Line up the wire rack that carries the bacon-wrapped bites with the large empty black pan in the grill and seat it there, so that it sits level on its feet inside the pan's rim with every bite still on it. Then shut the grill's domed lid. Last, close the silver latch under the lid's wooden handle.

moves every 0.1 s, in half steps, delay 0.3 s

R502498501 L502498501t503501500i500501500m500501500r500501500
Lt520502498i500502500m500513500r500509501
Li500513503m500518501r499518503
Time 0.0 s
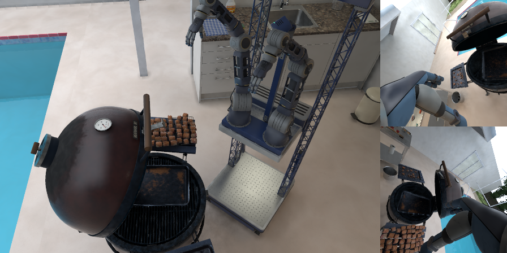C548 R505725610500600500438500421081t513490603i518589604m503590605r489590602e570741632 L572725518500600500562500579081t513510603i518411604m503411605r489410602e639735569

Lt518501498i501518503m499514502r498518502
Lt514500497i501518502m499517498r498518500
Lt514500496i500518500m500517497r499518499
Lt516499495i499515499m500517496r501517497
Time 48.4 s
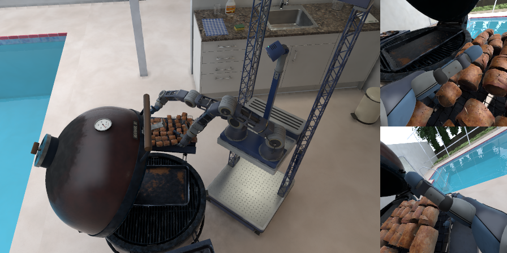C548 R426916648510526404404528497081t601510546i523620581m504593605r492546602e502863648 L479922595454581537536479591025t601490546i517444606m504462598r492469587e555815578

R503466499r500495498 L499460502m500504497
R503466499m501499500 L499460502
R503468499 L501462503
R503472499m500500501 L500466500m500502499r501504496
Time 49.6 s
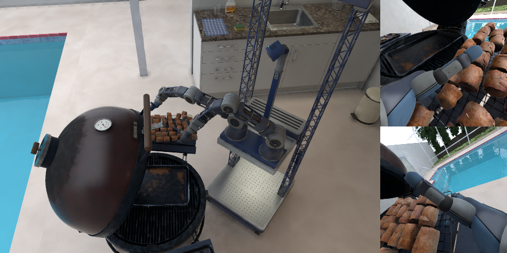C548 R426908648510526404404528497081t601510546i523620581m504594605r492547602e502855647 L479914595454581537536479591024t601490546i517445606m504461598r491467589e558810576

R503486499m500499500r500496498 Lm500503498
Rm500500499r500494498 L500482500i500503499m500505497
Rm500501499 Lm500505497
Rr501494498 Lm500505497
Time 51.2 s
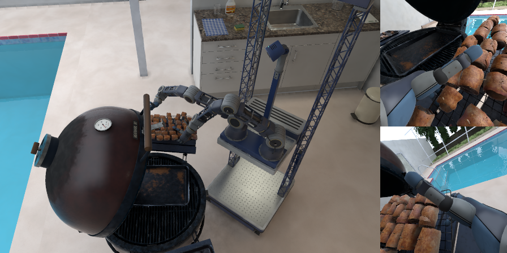C548 R426906648511529405405532499081t601510546i523620581m505593605r492551603e501852645 L478912595457581540535474590024t601490546i517447605m504461598r491465591e557809573

R502492501503500499500 Lm501506497
L503490499501500498500m500507496
Li500501500m499507495
Lm500506495
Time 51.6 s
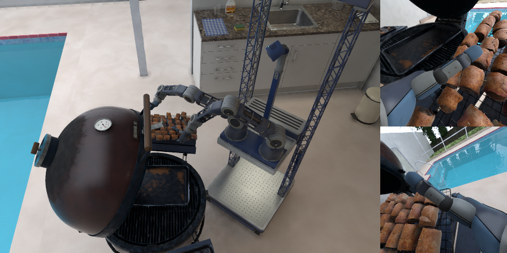C548 R425906647512532406407536500081t601510546i523620581m505592605r492552603e501850644 L478911595460581544535469589023t601490546i517447606m504462598r491465592e557808570

Lm500505494
Lm500504494r501506494
Lm500503495
Lm500502496r501506494
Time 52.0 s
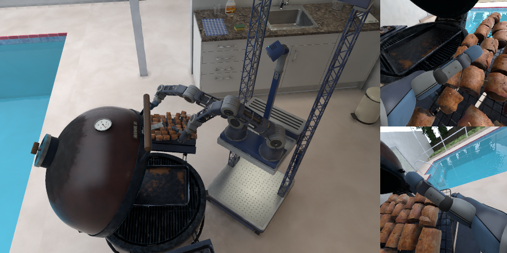C548 R425906647513532406407536500081t601510546i523620581m505592605r492552603e501850644 L478911595460581544534469589022t601490546i517447606m504464597r491466591e557808570

hold
Lm500503498
Li500502499m500503499
hold
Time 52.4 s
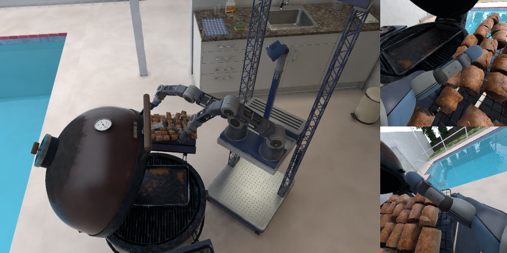C548 R425906647513532406407536500081t601510546i523620581m505592605r492552603e501850644 L478911595460581544534469589023t601490546i517447606m504462596r491466591e557808570

R503492499 Lm500504500
R503494499502500501500
R502494496503500499500 L504492495502500496500i501500500r501507493
R502494492505500498500 L503492490503500495500m501502498
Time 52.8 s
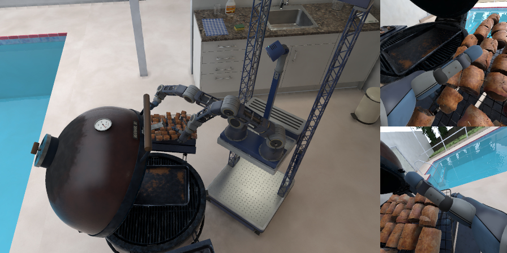C548 R425906647512532406407536500081t601510546i523620581m505592605r492552603e501850644 L478911595460581544534469589022t601490546i517447605m504463598r491466591e557808570

R500492482506500496500 L501492480505500494500m501501496
R498494472508500493500e485474466 L500494473506502492500m501499497r502507492
R498494463510502494500 L497494461507502490500m500498497
R496494454509502495500 L493494450506502492500
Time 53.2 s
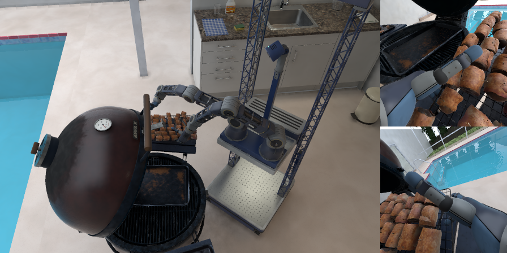C548 R425906645513534407407538501081t601510546i523620581m505592605r492552603e500848642 L478912593462580546534466588022t601490546i518447605m504463598r491466591e556808567

R496494445506502496500 L492494438505502494500m500501497r502508492
R494494435504502497500 L492492429i500502500m501503498
R493492428502504501500 L489490421501504498500m501506499
R494492421502504501500 L489492414m500508500
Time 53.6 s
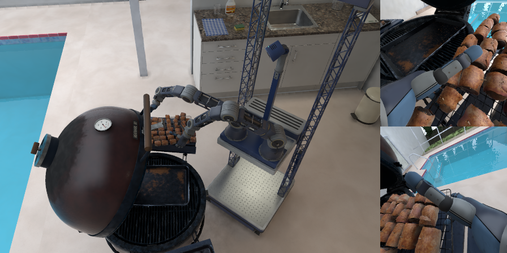C548 R424907636514539409409542504081t601510546i523620581m505592605r492552603e497840633 L476912583467580550533460585025t601490546i518446606m503460597r491466591e555809556

R495492420 L488492412500504500500i500504499m500509499r501506494
R494494417502502501500 L488492412500504500500m500508499
R494492417501504503500 L488490412498504499500m500505497
R494492417499504502500m502498501e497474443 L488490410498504499500m500502496
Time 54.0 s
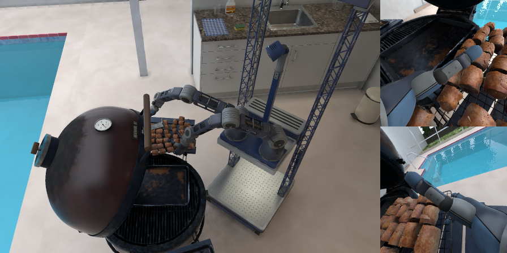C548 R422907619512539409410543506081t601510546i523620581m504593605r492552603e495832623 L473912565469580552535459584023t601490546i518445606m504464599r491467590e555810543

R494492417499504502500e496480445 L486490411500504500500m500496499
R492494416502504501500e499480453 L487492409501504498500m499492500
R494494417e500480453 L486490411500504500500m498492500r501505494
R494492417501502503500m500499500 L488490412498504499500m498493499
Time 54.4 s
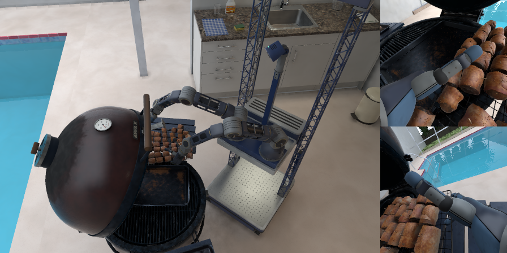C548 R420906601509538408410543509081t601510546i523620581m505592605r492552603e494827612 L469912545470580552537459583022t601490546i518446606m504464598r491467590e557814528

R494492417501504503500 L488492412498504499500m500500499
R492492416 L487492409500504500500m501504500
R493492414502504501500 L487490409500504500500m501506500
R494492417 L486490411498504499500m501505500
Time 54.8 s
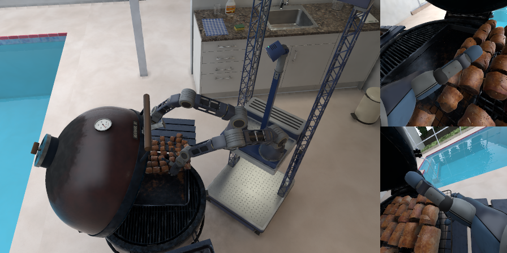C548 R418907582507539408410542511081t601510546i523620581m504592605r492552603e494823602 L466912526472580553539459582027t601490546i518445606m503456598r491466591e560821513

R494492417500504500500 L488490412498504499500m501507498e508546461
R493494419 L487490413500504500500m500508497e504550469
R494492421501504503500 L487490413500504500500m500508496
R495492424m501500500 L489490419498504499500m500507495
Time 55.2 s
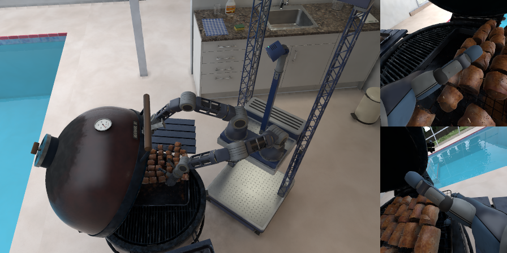C548 R416907564504539408411543514081t601510546i523620581m504592605r492552603e495822593 L462912506473580554542459581024t601490546i518445606m504462599r491466591e562831502

R496492431502502501500 L489490428m499505494
R496494440502502501500 L491490437498502499500m500502495
R497494452 L493490450m500499497
R498494463501502503500 L495490460500502500500i500503499m500498497
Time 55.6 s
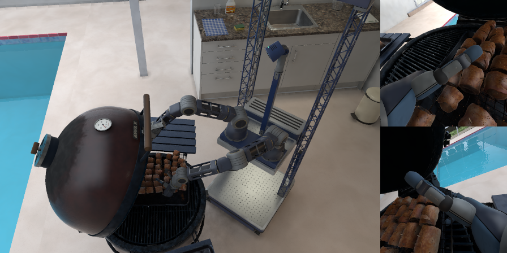C548 R414907547502539408411543516081t601510546i523620581m504592605r492552603e496822584 L459912488474580554543459580022t601490546i518446606m504465597r491467590e562843498

R499496475 L497494470m499498498
R502502483 L499500479498502499500i500504499m499499499
R503506490 L501504489m499502501
R502510496 L503508495m501504502
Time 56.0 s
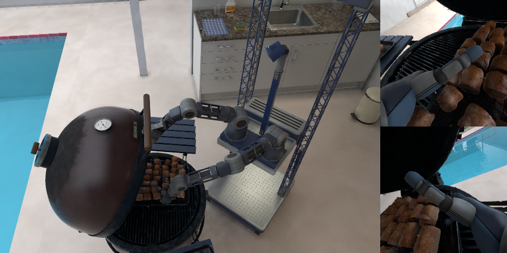C548 R413907539501539408411542517081t601510546i523620581m504593605r492552603e496823580 L457913479475579555544459580024t601490546i518446606m504461596r491467590e559853500

R501510498 L504508500m501507500
R502510501500500500500m501499500 L504506500m501508500
R504504502 L504500500m500507498
R504498502 L504496502m500505496
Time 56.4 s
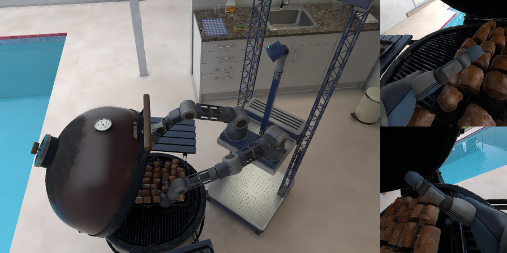C548 R413911537501539408411542517081t601510546i523620581m504593605r492552603e495826579 L457917477475580555545459579023t601490546i518446606m504463599r491466591e558857502

Lm500501496
R502494501 Lm499496499
Rr500493498 Lm499493500
Lm499492500
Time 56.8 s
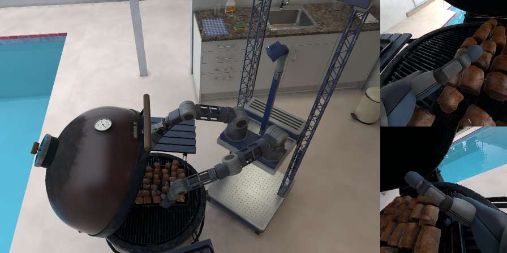C548 R413912537501539408411543517081t601510546i523620581m504592605r492552603e495827580 L457918477475580555545459580021t601490546i518447605m504465599r491467590e558858502

Lm501495499
Lm501501499
Rr501494498 Lm501505500
Lm500505500
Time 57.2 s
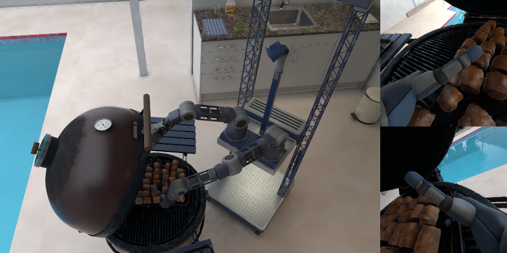C548 R413912537501538408411543517081t601510546i523620581m504592605r492552603e494827580 L457918477475580555545459580026t601490546i518446606m503457598r491466591e557858502

Lm500506499
Lm500507498
R504494500504500502500i500500501r500496499 L504492500494500499500i500504499m500505499r501505496
R503494499507500504500 L505494503484500501500m500504498
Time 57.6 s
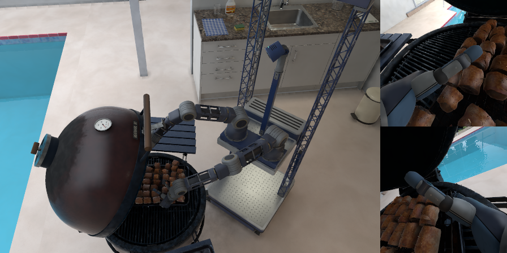C548 R413912537501539408411543517081t601510546i523620581m504592605r492552603e494827580 L457918477475580555545459580024t601490546i518446606m504461598r491466591e557858502

R503496499510498503500 L505494503477498502500m500503497
R503496499512498503500 L505492504475498501500m500501498
R503498499512498503500i500500499 L503494504474500503500m500500499
R504498497512498503500i500502497r501496499 L504494502474500503500i500502500m500499499r501504496
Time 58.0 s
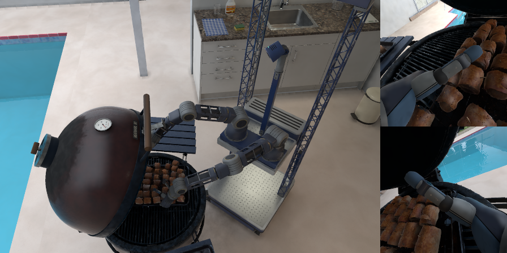C548 R413913537501542409411542518081t601510546i523621581m504592605r491553604e495827578 L457919477474584547544467583023t601490546i518447605m504463599r491467591e559853500

R504500500512498503500r501496499 L505496503474500503500m500499499r501505495
R504498500513498504500i500501499 L503496504474500503500
R503498499513498504500i500499501 L503494504476500504500m500502498e484468532
R504498497515498505500i500498502 L504492502478500505500m500504497
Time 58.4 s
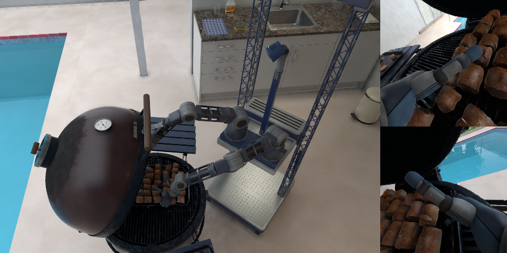C548 R413914537502549413410539520081t601510546i523622579m505592605r491554604e496827576 L457920477472591531544484588024t601490546i518446606m504461599r491466592e559845502

R504500497517498506500i500498502m501499501r501497499 L504494502478502505500m500505496r501504496
R504500497517498506500i500498502 L504496502478502505500m499506496r501503497
R505502498521496508500i500498503 L503498504476502504500i500503499
R506504496531496509500 L504500502471502506500i500502500
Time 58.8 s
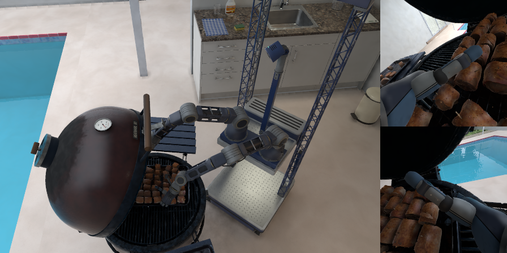C548 R413916536501558418409534523081t601510546i522621580m504593605r491554604e497826573 L457922477469594516545500589023t601490546i518447606m505462597r492468591e556839509

R505506494536496509500i501498503 L504500502468502507500i500501500m500502499
R505506494534494508500i501499501 L505500503471504506500m500501499
R506502496526496506500i501500500r500497500 L504498500478502505500r500502498
R504496500514498503500i500501499r500498500 L504496497
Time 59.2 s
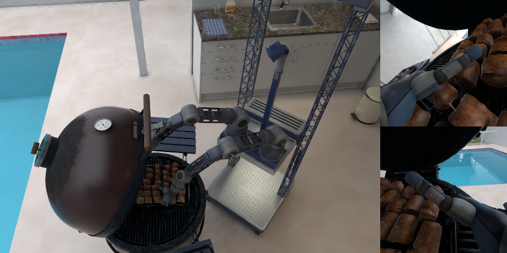C548 R413918536500572431407525526081t601510546i522620582m503594605r491555604e499825567 L457923477464593498546519587020t601490546i518450605m504465596r492469590e551837520

R504492506e505498489 L504494493494500499500
R503490512i499501499m501499500r501495498 L504492491i500499500
R503488512r500494498 L505490489i500499500m500499500
R502488514r500495499 L504488487
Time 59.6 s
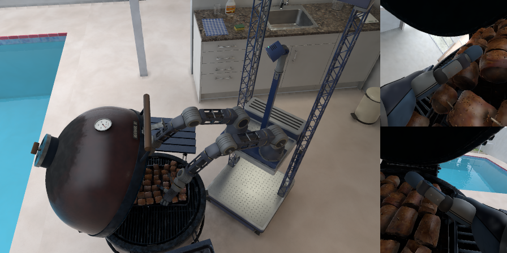C548 R414919536500580440406520527081t601510546i523620582m504593605r491556605e501825563 L457923477462592490547528584019t601490546i518451605m504465596r492470589e549837522

R502488514r500498499 L505488485m500498501
R504494511 L506496487m500503498r500499500
R504494511 L505498489
R505496513 L505496489
